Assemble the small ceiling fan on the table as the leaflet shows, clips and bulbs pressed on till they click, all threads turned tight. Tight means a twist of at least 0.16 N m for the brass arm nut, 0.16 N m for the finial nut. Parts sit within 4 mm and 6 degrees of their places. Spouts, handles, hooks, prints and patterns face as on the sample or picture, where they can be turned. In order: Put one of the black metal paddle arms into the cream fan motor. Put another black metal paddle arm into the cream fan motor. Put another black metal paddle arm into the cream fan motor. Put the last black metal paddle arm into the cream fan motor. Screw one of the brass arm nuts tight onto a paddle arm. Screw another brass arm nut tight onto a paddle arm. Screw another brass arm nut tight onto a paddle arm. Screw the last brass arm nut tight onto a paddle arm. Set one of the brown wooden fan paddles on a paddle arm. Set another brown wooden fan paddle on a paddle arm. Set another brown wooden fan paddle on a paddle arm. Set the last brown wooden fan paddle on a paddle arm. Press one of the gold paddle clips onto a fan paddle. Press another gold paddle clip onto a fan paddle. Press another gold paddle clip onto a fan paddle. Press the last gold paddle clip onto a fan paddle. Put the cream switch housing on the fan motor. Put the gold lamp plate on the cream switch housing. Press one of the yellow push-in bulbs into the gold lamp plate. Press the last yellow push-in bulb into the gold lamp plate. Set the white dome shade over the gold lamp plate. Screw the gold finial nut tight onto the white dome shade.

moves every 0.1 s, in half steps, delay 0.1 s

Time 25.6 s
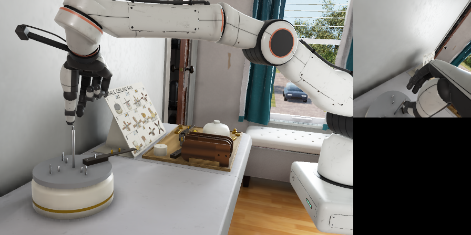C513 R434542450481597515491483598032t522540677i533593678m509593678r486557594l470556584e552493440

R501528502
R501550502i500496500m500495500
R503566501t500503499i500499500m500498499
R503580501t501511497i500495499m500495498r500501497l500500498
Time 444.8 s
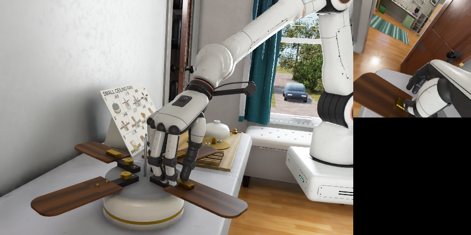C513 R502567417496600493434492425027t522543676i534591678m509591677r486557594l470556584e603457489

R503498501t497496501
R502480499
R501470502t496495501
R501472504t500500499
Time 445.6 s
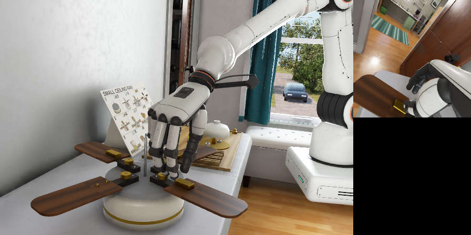C513 R502563417494600493435491424029t521541677i534591678m509591677r486557594l469556585e607455491

R501486514
R502474533500504500500
R502468570500506500500
R504470604502508499500
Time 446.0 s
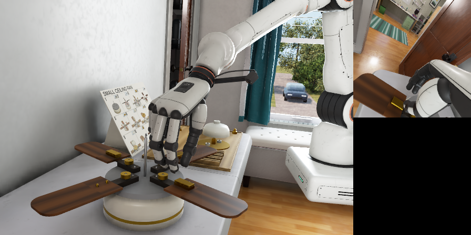C513 R502559422494600493434491425028t521542677i534591678m509591677r486557594l469556585e609455492

R504476623503512497500
R502482630503512497500
R503490632503512497500
R503492634506512498500
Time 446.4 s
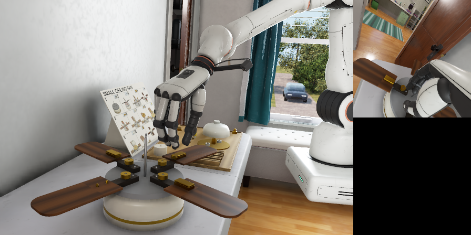C513 R503555449494600494428492431028t521542677i534591678m509591677r486557594l469556585e618452499

R503494632506512498500
R502496635505512496500
R502500637505512496500
R502502635505512496500
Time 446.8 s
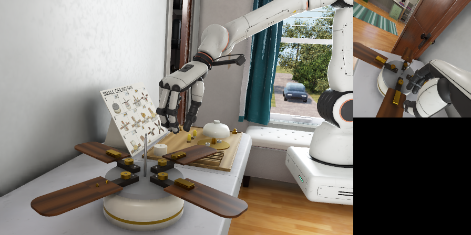C513 R504553477495600496422494438028t521542677i534591678m509591677r486557594l469556585e624451503

R503502632504512499500
R502502635504512499500
R502504635505512496500
R502506635505512496500
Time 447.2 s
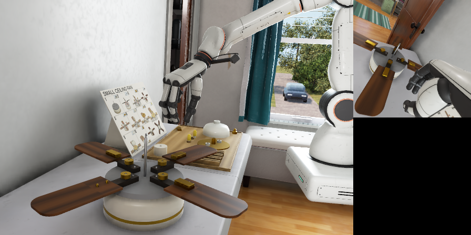C513 R504554506495600497417495445028t521542677i534591678m509591677r486557594l469556585e624451506

R502508635503512497500
R502508635504514499500
R502508637504514499500
R503510632503512497500
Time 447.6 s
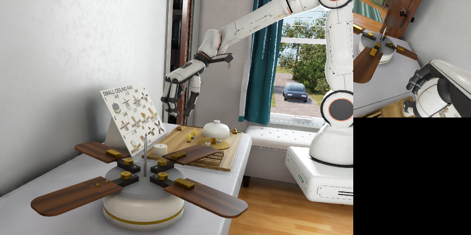C513 R505555535497600498412496453028t521542677i534591678m509591677r486557594l469556585e618452511

R502512635503512497500
R501514633504512499500
R501514633504512499500
R502516630504512499500
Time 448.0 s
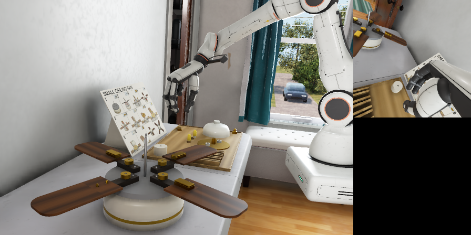C513 R505558564498600499408498461028t521542677i534591678m509591677r486557594l469556585e611455521

R503518632504514499500
R502520630502514499500
R501522629502512499500
R502526630502512499500
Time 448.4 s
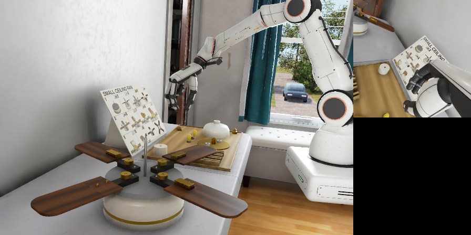C513 R506562593500600499405499470028t521542677i534591678m509591677r486557594l469556585e603462535

R502528626503512501500
R502532624503512501500
R501540622503512501500
R501550618503512501500
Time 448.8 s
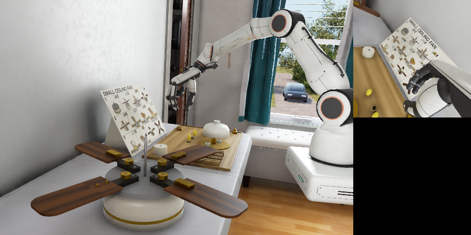C513 R506569620500600499402500479028t521542677i534591678m509591677r486557594l469556585e597474552

R502558598503510501500
R502558570503508501500
R500548539
R500532515504502500500
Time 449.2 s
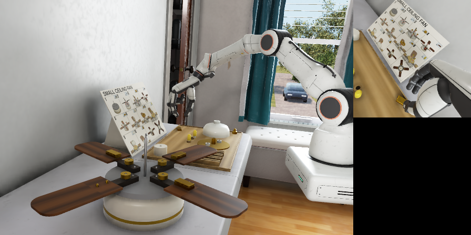C513 R507581640500600498401500485028t521542677i534591678m509591677r486557594l469556585e593490566

R499516503
hold
hold
hold
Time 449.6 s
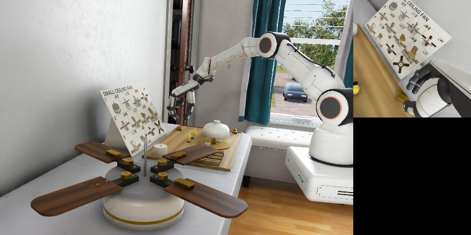C513 R507585641500600499401500486028t521542677i534591678m509591677r486557594l469556585e593493568

hold
hold
R500496496
R500496494
hold
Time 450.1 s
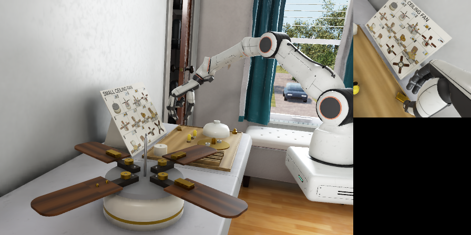C513 R507585641500600500401500486028t521542677i534591678m509591677r486557594l469556585e593493567

hold
hold
R497510499t500502500i500499500
R495524498501502502500t501507498i499497499m500497499r500501497l501500498
R494540496t500503500i500499500m500499500r500500499l501500500
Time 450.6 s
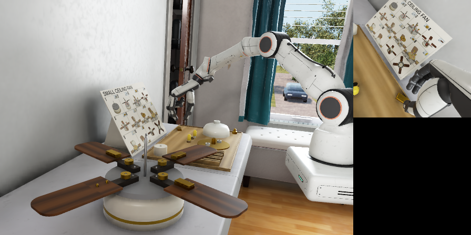C513 R506585640500600500401500486028t521542677i534591678m509591677r486557594l469556585e592493567

R497544497t500499500r500500501
R499538496500500500500m500501501r500500501l500500501
R502524499
R511510500
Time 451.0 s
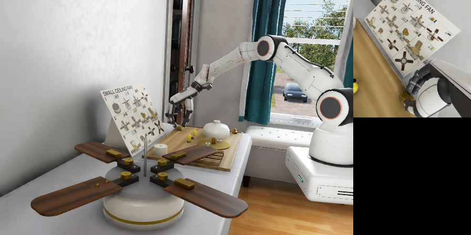C513 R505595640500600500401500487025t521544676i534590678m509590678r486557594l470556585e591496569

R520504501
R524502501
R522502500
R513504499
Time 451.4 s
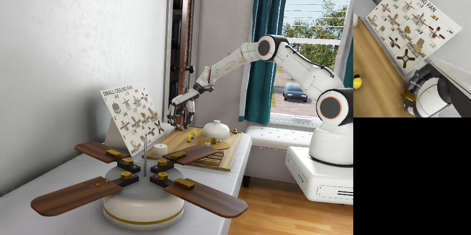C513 R508596641500600500401500487026t521543676i534591678m509591678r486557594l470556585e592495569

R504506499
hold
R502504499
hold
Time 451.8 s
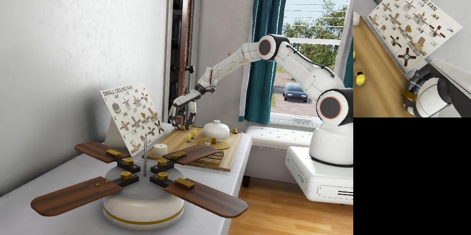C513 R509597641499600500401499487026t522543676i534590678m509590678r486557594l470556585e593495569

hold
Rt499502500i500497500m500498500
Rt500504500i500495500m500496500
R501504497m500496500
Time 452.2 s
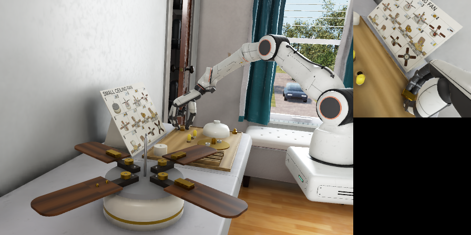C513 R509597641500600500401500487024t522544676i534589678m509589678r486557594l470556585e593495569

Rt499504500i500497500m500497500
Rt500503499r500500499l500500499
Rt500505499i499498499m500499499r500500496l501500496
Ri499497499m500498499
Rr500500496l501501496
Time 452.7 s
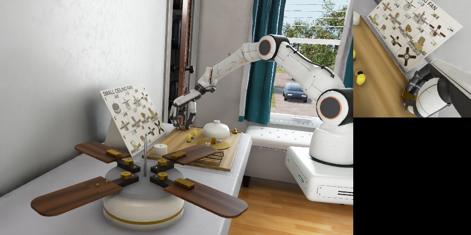C513 R510597641500600500401500487019t522545676i534585678m509586678r486557592l470556583e593495569

Ri500499500r500500496l500501496
Rr500500496
Rr500501497l500501497
Rr499501498
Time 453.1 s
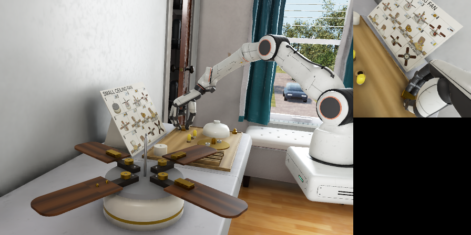C513 R510597641500600500401500487018t522545676i533585678m509585677r486557587l470557578e593495569

Rr499502498
R499502496
R499498496
R499490498r500501499
R499476498t500505499
R501456497i500498500
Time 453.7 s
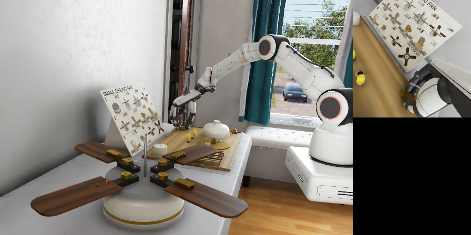C513 R509597641500600500401500486018t522546676i533585678m509585677r486559584l469558576e593495569

R501444497
R502452499i500497499
R502464499
R501480497
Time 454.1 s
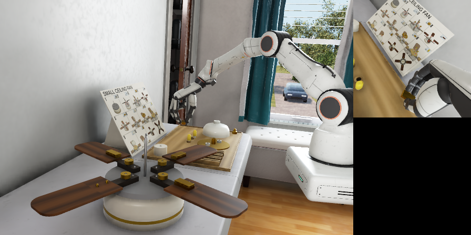C513 R509587641500600500401500487017t522546676i534585678m509585677r486559584l469558576e594491567

hold
hold
hold
R500480489499500498500
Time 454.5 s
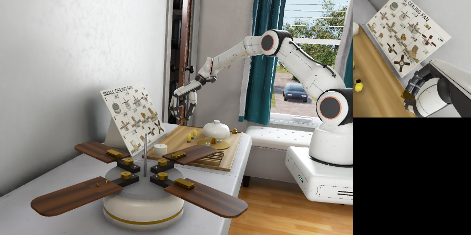C513 R509585641500600500401500487017t522546676i534584678m509585677r486559584l469558576e594491567

R495462476497500497500
R484446442492500490500
R473448410489500483500
R462452388489502478500
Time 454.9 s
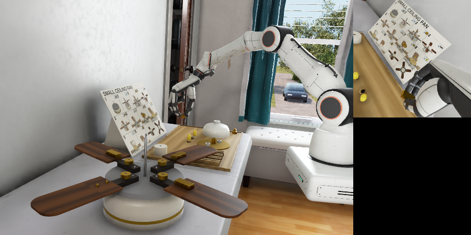C513 R507577632505600496401504487017t522546676i534584678m509585677r486559584l469558576e594487564

R458462377489504477500
R453470376490504476500
R451474375491506478500
R446476373496506478500
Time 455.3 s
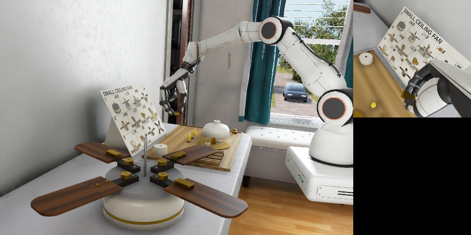C513 R498570606521597488403520489017t522546676i534584678m509585677r486559584l469558576e588480552

R447480377498506477500
R444482374500508478500
R444484374503510480500
R449484376504510483500
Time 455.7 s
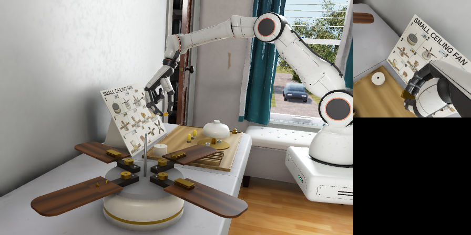C513 R486566579536592486407535495017t522546676i534584678m509585677r486559584l469558576e580478541

R451486375505512485500
R455488374507512486500
R455490369510512487500
R462488371513512490500
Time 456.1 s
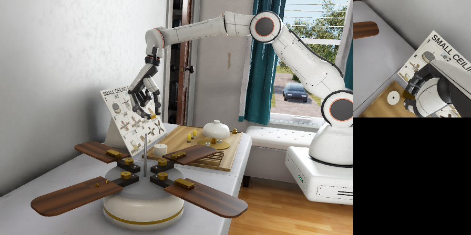C513 R475563552545588486411546505017t522546676i534584678m509585677r486559584l469558576e573479529

R465488368514514492500
R474490368516514496500
R479492364514516499500
R485490364515516500500
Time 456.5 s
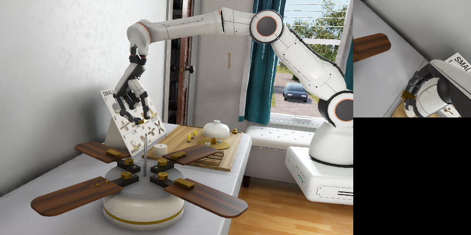C513 R468561523548587491415549520017t522546676i534584678m509585677r486559584l469558576e569480515

R489492369516516502500
R493494363516516507500
R498494363514516509500
R503492366513516512500
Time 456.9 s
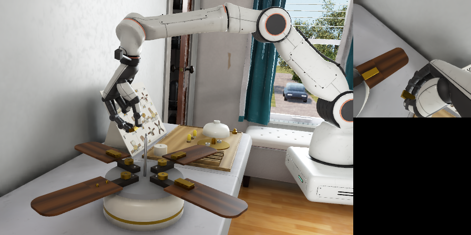C513 R465560494545589496417543537017t522546676i534584678m509585677r486559584l469558576e568479500

R505494367514516514500
R507496366513516516500
R505498367510514520500t501505499m500498500
R504498367509514522500
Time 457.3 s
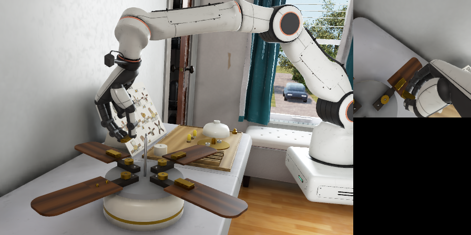C513 R465559465534594500419529551017t522546676i534584678m509585677r486559584l469558576e571479485

R504500367508514525500
R502504368505514528500
R498504374501514530500
R496506386500512526500
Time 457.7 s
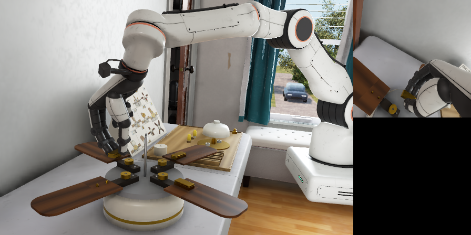C513 R463560436515599503421510560017t522547677i534585678m509585678r486559584l469558576e573483471

R493510406498508522500
R494512440498504516500
R498510467497502510500
R499504487498502505500
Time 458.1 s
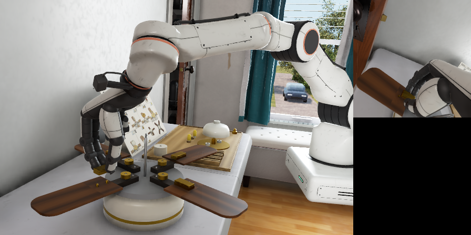C513 R461562418500600503424498565017t522547677i534585678m509585678r486559584l469558576e573491460

hold
R501498504
hold
hold
